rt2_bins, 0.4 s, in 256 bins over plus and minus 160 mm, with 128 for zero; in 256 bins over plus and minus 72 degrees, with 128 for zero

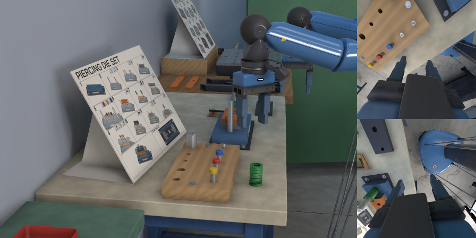R 280 -121 113, 0 0 -100, -99 11 0, 70. L 451 278 130, 0 -1 -100, -85 -52 0, 54. Base. Camera 579 1573 513, 4 -96 -28, -100 -4 -1

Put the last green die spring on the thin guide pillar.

0 128 128 128 128 128 128 65 126 190 105 128 128 142 108 128 128 128
